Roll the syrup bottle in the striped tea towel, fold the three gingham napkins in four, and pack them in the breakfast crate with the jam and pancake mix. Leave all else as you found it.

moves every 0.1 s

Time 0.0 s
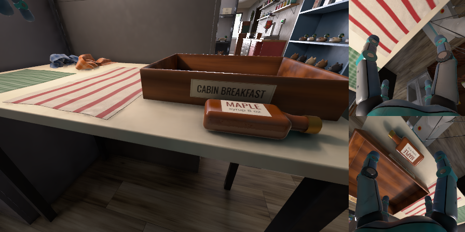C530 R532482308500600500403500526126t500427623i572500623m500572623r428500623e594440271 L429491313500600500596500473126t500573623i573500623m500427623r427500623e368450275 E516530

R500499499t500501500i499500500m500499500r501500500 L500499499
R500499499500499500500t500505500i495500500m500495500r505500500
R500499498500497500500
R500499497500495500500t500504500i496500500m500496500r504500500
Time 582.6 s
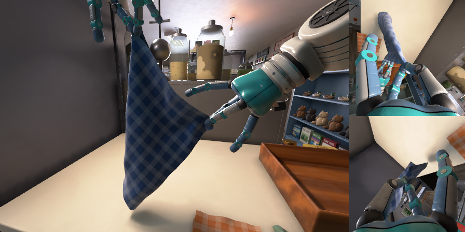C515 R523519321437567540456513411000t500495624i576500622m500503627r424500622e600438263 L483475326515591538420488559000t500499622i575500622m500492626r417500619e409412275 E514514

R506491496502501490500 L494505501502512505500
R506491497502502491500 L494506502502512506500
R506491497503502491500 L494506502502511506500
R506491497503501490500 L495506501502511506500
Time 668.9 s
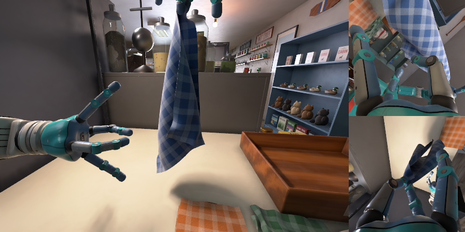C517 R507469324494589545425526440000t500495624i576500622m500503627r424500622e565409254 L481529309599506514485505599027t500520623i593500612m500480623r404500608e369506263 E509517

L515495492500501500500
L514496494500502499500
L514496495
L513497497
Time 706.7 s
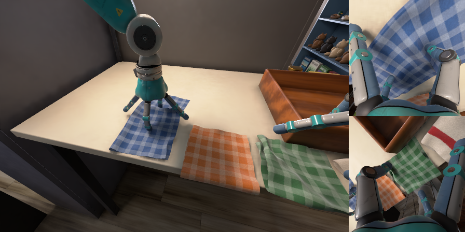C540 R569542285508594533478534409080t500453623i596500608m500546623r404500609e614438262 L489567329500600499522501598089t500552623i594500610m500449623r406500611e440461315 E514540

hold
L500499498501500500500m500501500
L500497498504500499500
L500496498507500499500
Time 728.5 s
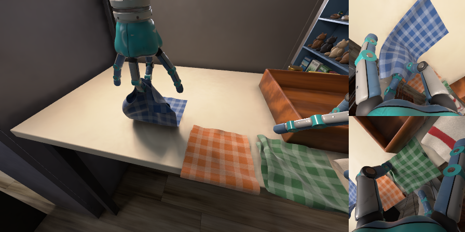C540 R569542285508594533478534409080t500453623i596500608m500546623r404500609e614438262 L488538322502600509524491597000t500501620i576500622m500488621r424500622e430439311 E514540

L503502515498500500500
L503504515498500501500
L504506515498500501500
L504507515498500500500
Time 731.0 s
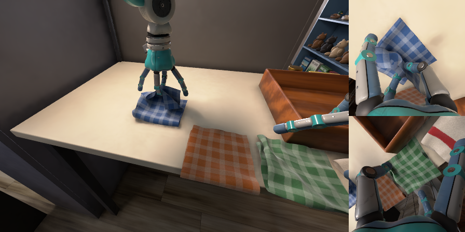C540 R569542285508594533478534409080t500453623i596500608m500546623r404500609e614438262 L494556347500600499524501597000t500501620i576500622m500488621r424500622e441464315 E514540

L501508508
L501508506
L501508506
L501508505
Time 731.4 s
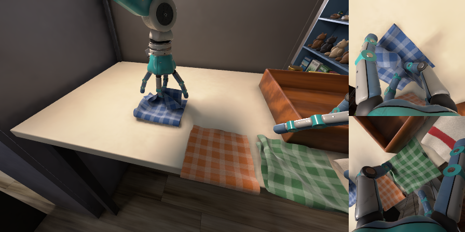C540 R569542285508594533478534409080t500453623i596500608m500546623r404500609e614438262 L495560350500600499524501597000t500501620i576500622m500488621r424500622e444468315 E514540

L501507504
L501506504
L501506502
L500503501
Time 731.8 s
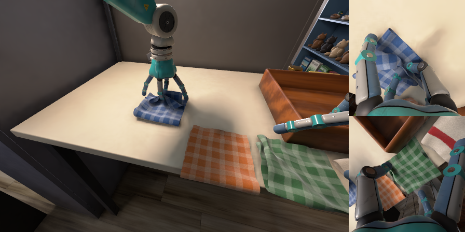C540 R569542285508594533478534409080t500453623i596500608m500546623r404500609e614438262 L496564352500600499524501597000t500501620i576500622m500488621r424500622e446472314 E514540

hold
hold
hold
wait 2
L500498500503500500500m500513493
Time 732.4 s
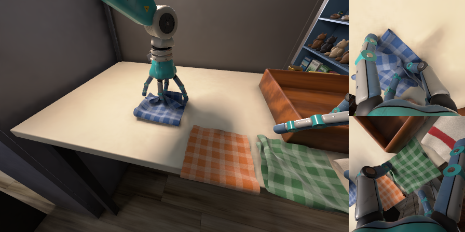C540 R569542285508594533478534409080t500453623i596500608m500546623r404500609e614438262 L496564352500600499524501597000t500501620i576500622m500488621r424500622e446473314 E514540

L500498500506500499500t500504500i506500497m500504497r494500497
L501498501507500498500t500522503i515500491m500487501r485500491
L501498502507500498500t500533503i516500490m500477502r484500490
L501498502507499498500t500530503i511500493m500476504r489500493
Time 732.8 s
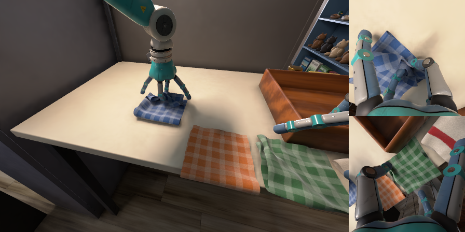C540 R569542285508594533478534409080t500453623i596500608m500546623r404500609e614438262 L496564353502600508524492597024t500518623i586500616m500481621r414500616e445470315 E514540

L501497502507499498500i509500493r491500493
L501497502507500499500i506500495r494500495
L501497502507500499500i505500496m500497500r495500496
L502497502507500498500
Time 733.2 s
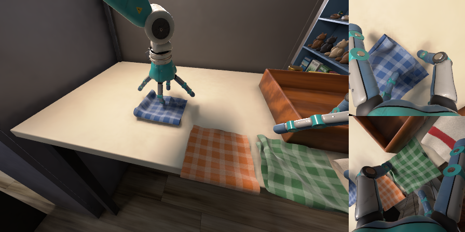C540 R569542285508594533478534409080t500453623i596500608m500546623r404500609e614438262 L497564355504598518523481595057t500536624i595500609m500465623r405500609e444466315 E514540

L502497503507500498500
L502498502507500499500
L503497501506500499500
L502497501504500499500
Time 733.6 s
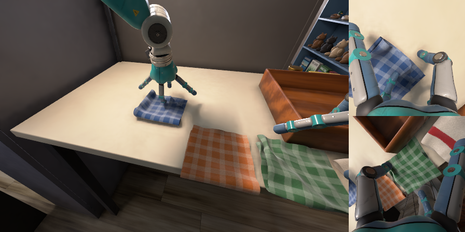C540 R569542285508594533478534409080t500453623i596500608m500546623r404500609e614438262 L498563356507596528523471593058t500536624i597500608m500465623r403500608e445464315 E514540

hold
hold
hold
L503497503
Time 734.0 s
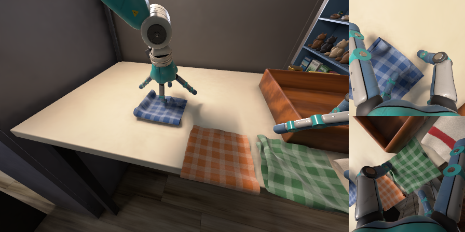C540 R569542285508594533478534409080t500453623i596500608m500546623r404500609e614438262 L498563357507595529523470593058t500536624i597500608m500465623r404500608e445463315 E514540

L505496506
L505497504
L505498501
L506499499
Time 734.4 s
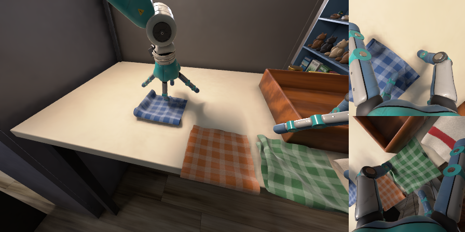C540 R569542285508594533478534409080t500453623i596500608m500546623r404500609e614438262 L500562358507595529523470593058t500536624i597500608m500465623r404500608e447465314 E514540

L506499499
L505499499
L505498500
L506498501
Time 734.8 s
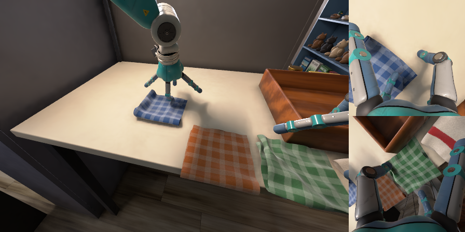C540 R569542285508594533478534409080t500453623i596500608m500546623r404500609e614438262 L503562359507595529522470593058t500536624i597500608m500465623r404500608e449466314 E514540

L507498502
L507499502
L506498502
L506498502
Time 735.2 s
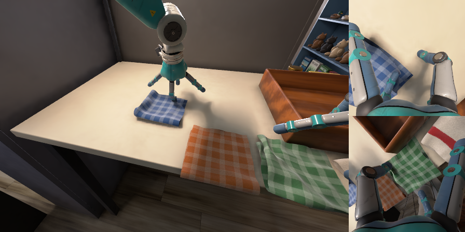C540 R569542285508594533478534409080t500453623i596500608m500546623r404500609e614438262 L506562360507595529522470593058t500536624i597500608m500465623r404500608e451467314 E514540

L507498503
L507499503
L507499503
L507498504
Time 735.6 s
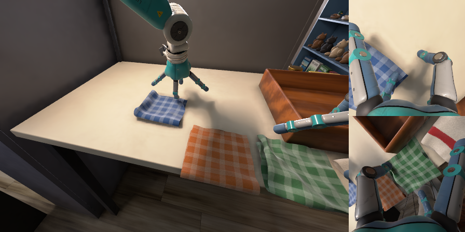C540 R569542285508594533478534409080t500453623i596500608m500546623r404500609e614438262 L509562361507595529523470593058t500536624i597500608m500465623r404500608e454470313 E514540

L508496506
L507494505
L506493503
L503491502
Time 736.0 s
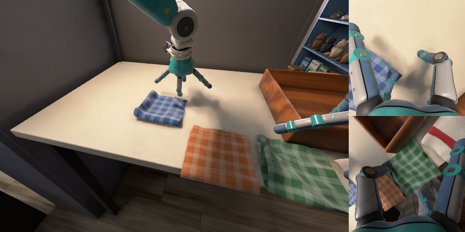C540 R569542285508594533478534409080t500453623i596500608m500546623r404500609e614438262 L512560364507595529522470593058t500536624i597500608m500465623r404500608e457471312 E514540

L501489501
L500485500
L500484499
L499489499
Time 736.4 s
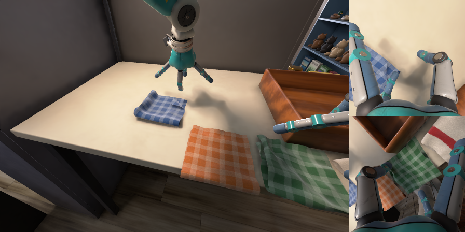C540 R569542285508594533478534409080t500453623i596500608m500546623r404500609e614438262 L512555364507595529523470593058t500536624i597500608m500465623r404500608e456468312 E514540

hold
L500498499
hold
L499499498
L492499492497500500500
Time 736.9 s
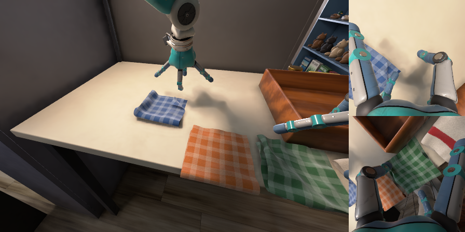C540 R569542285508594533478534409080t500453623i596500608m500546623r404500609e614438262 L511555363507596529523470593058t500536624i597500608m500465623r404500608e455467313 E514540

L484499486495500501500e486489503
L482499484494500501500e485488503
L482500483494500501500
L484502484494500502500
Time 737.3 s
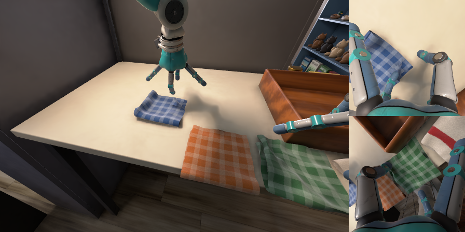C540 R569542285508594533478534409080t500453623i596500608m500546623r404500609e614438262 L504556357505598520523479595058t500536624i597500608m500465623r404500608e449463314 E514540

L485502485494500502500
L486502485494500501500
L487502485494500501500
L489502486494500502500
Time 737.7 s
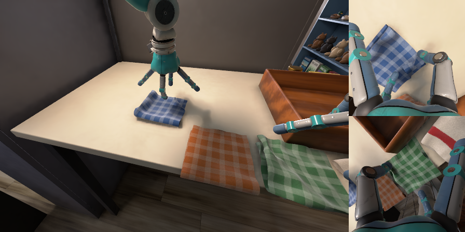C540 R569542285508594533478534409080t500453623i596500608m500546623r404500609e614438262 L498557350503599512523488597058t500536624i597500608m500465623r404500608e444462315 E514540

L490503486494501502500
L491503486495500501500
L492504485496500501500
L493505485496500501500
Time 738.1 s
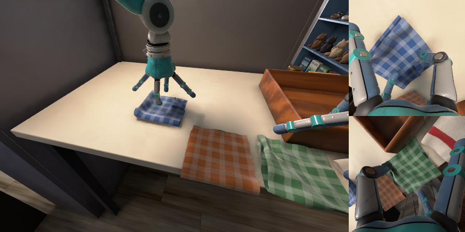C540 R569542285508594533478534409080t500453623i596500608m500546623r404500609e614438262 L494559344501600505524495597058t500536624i597500608m500465623r404500608e441462315 E514540

L493506487496500501500
L494506490496500501500
L496506492496500501500
L499506495
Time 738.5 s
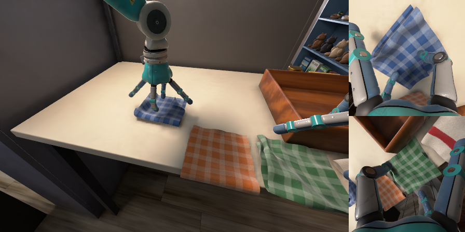C540 R569542285508594533478534409080t500453623i596500608m500546623r404500609e614438262 L492563340500600499523501597058t500536624i597500608m500465623r404500608e440464315 E514540

L500507497499500500500
L499507499
L499507499
L500504499
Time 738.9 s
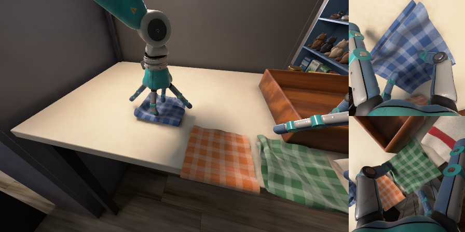C540 R569542285508594533478534409080t500453623i596500608m500546623r404500609e614438262 L492566340500600498524502597058t500536624i597500608m500465623r404500608e441467315 E514540

hold
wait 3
L500500499
hold
L499500499
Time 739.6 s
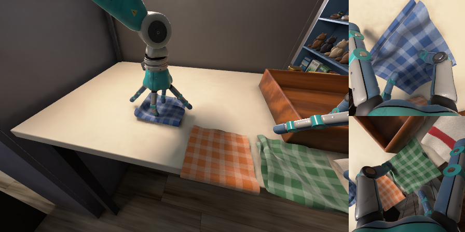C540 R569542285508594533478534409080t500453623i596500608m500546623r404500609e614438262 L492567340500600498524502597058t500536623i597500608m500465623r404500608e441468315 E514540

L499501499
hold
L500500499
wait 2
L499500498
L499500496
L499500495
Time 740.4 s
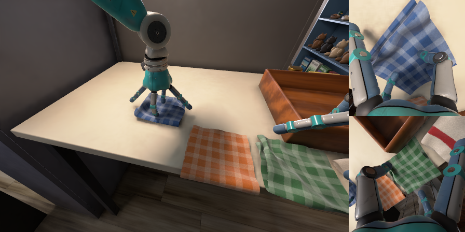C540 R569542285508594533478534409080t500453623i596500608m500546623r404500609e614438262 L492567340500600499524501597058t500536623i597500608m500464623r404500608e441467315 E514540

L498500494500500500500
L498500492t500499499
L498500491t500498499
L498500490
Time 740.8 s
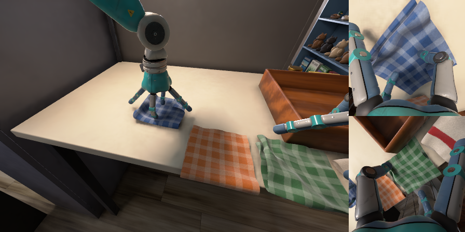C540 R569542285508594533478534409080t500453623i596500608m500546623r404500609e614438262 L492567337500600499524501597058t500536623i597500608m500465623r404500608e440466315 E514540

L497500489m500499500
L497500486t500499500
L497500485
L497500484m500498501
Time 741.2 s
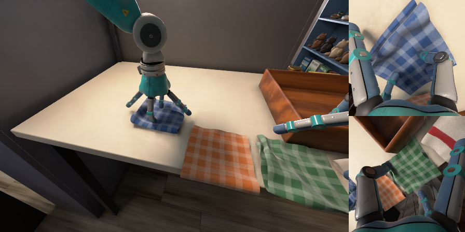C540 R569542285508594533478534409080t500453623i596500608m500546623r404500609e614438262 L491567332500600499524501597057t500536623i597500608m500465623r404500608e439464315 E514540

L496500483t500499501
L496500482m500497501
L496500481
L496500480500500501500
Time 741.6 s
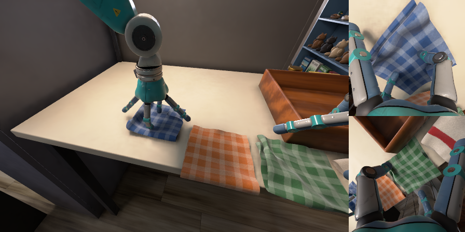C540 R569542285508594533478534409080t500453623i596500608m500546623r404500609e614438262 L490567326500600499524501597058t500536623i597500608m500465623r404500608e438461315 E514540

L496500481
L496500481500500500500m500498500
L496501481500500500500
L496500482
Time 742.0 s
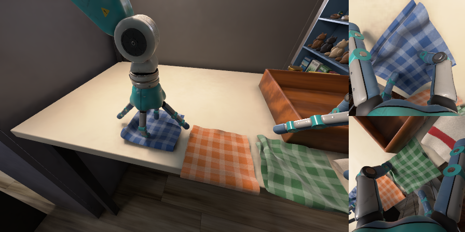C540 R569542285508594533478534409080t500453623i596500608m500546623r404500609e614438262 L488567318500600500524500597058t500535624i597500608m500464623r404500608e439459315 E514540

L496500483
L496500485
L497500486t500500499
L497500487
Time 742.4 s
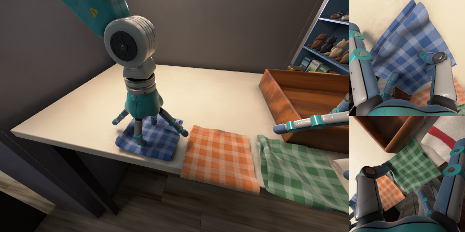C540 R569542285508594533478534409080t500453623i596500608m500546623r404500609e614438262 L487567312500600500524500597058t500535623i597500608m500464623r404500608e439458315 E514540

L497500488
L498500490
L498500492
L498500494
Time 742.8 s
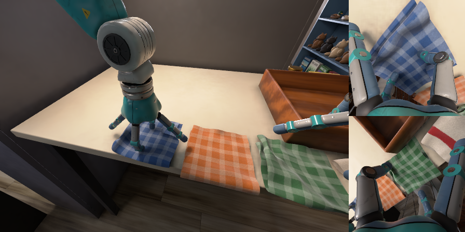C540 R569542285508594533478534409080t500453623i596500608m500546623r404500609e614438262 L486567308500600500524500597058t500536623i597500608m500464623r404500608e439457315 E514540

L499500495
L499500496
Lt500499501
L499500498
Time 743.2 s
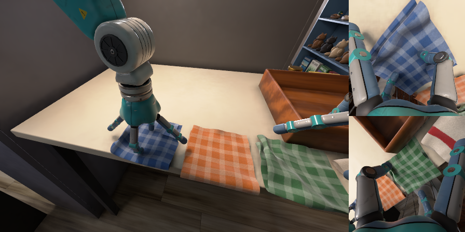C540 R569542285508594533478534409080t500453623i596500608m500546623r404500609e614438262 L486567307500600500524501597058t500536623i597500608m500464623r404500608e439457315 E514540

hold
Lm500499501
L499500498500500500500
L499500497
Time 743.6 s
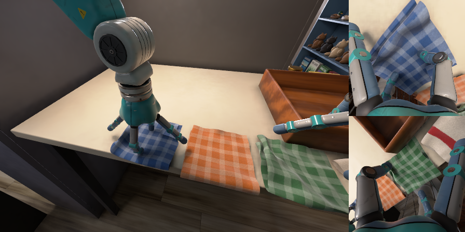C540 R569542285508594533478534409080t500453623i596500608m500546623r404500609e614438262 L486567307500600500524500597058t500536624i597500608m500464623r404500608e439457315 E514540

L499500497
L499500496m500498501
L499500496
L499500496
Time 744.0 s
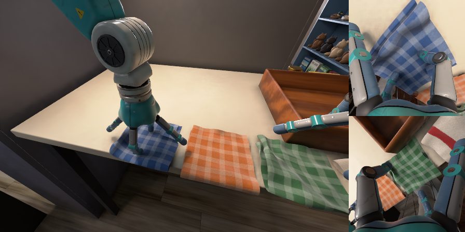C540 R569542285508594533478534409080t500453623i596500608m500546623r404500609e614438262 L486567306500600500524500597057t500536624i597500608m500465623r404500608e439457315 E514540

L499500496t500499499
L499500497501500500500
Lm500497500
L499500499500500500500
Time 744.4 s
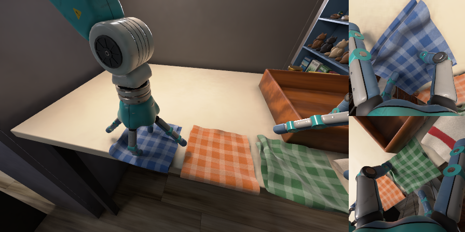C540 R569542285508594533478534409080t500453623i596500608m500546623r404500609e614438262 L485567305500600500524500597056t500535623i597500608m500466623r404500608e439457315 E514540

Lt500501500
L500500499m500496501
hold
L499496499
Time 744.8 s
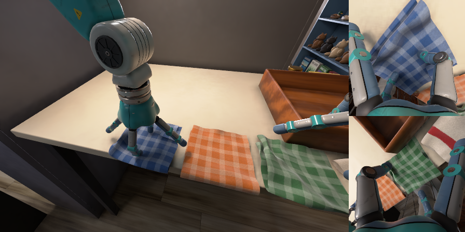C540 R569542285508594533478534409080t500453623i596500608m500546623r404500609e614438262 L485567305500600500524500597057t500535623i597500608m500464623r404500608e439457315 E514540

L499491499
L500487499m500499500
L500485499m500502499
L497483499500501499500
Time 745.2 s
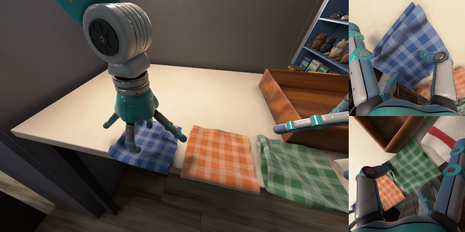C540 R569542285508594533478534409080t500453623i596500608m500546623r404500609e614438262 L485562305500600500524500597059t500535623i597500608m500463623r404500608e438454315 E514540

L493481500500502499500
L487478500500503500500
L482476500500503500500
L479476500500503500500e479478493
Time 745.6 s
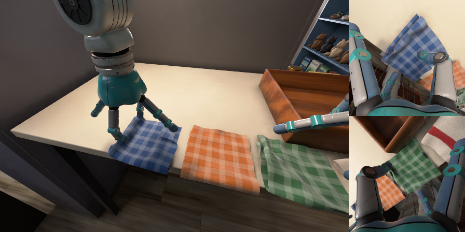C540 R569542285508594533478534409080t500453623i596500608m500546623r404500609e614438262 L479553306501600500528500596058t500535623i597500608m500464623r404500608e430446313 E514540

L476477500500503500500e478476491
L475478500500503500500e474480490
L475480501500503500500
L475482501500504501500e468491490
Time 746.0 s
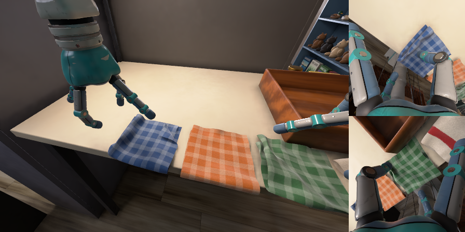C540 R569542285508594533478534409080t500453623i596500608m500546623r404500609e614438262 L468544306501600500532500595058t500535623i597500608m500464623r404500608e419437309 E514540

L475484501500505501500e465496489
L475485502500506500500e466497487
L474486502500506500500
L473486502500506500500e467500484
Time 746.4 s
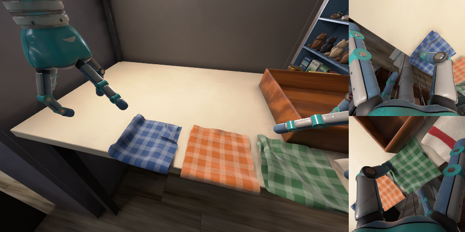C540 R569542285508594533478534409080t500453623i596500608m500546623r404500609e614438262 L458538307501600500540500591058t500535623i597500608m500464623r404500608e405435303 E514540

L472487502500506500500e464504482
L471488503500505500500
L470488503500505500500
L469489503500506500500e466506475
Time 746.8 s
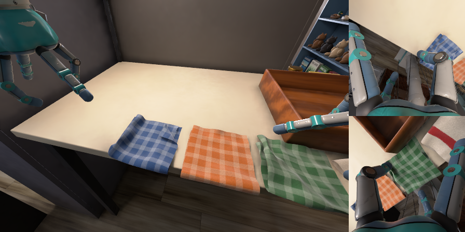C540 R569542285508594533478534409080t500453623i596500608m500546623r404500609e614438262 L445533309501600500548500588058t500535623i597500608m500464623r404500608e390436294 E514540

L468490503500506501500e467508474
L467492503500506501500e472505474
L468493504501506500500e474505473
L478495502e483505481
